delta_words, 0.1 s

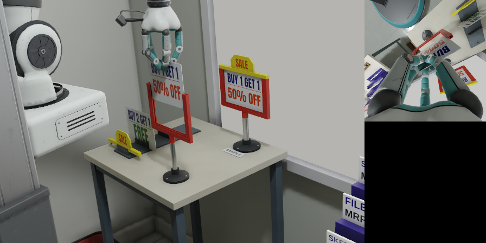R -85 379 1413, -4 100 -4, 80 6 60, 9, tips 0 -12 146, 9 -3 149, 7 10 147, -8 11 147, -9 -2 148. Base. Camera 707, -3 36 93, 100 9 0

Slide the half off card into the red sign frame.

R down 31 tipaway 0 close 9t500503499i495506497m497493497r503495497l506505496
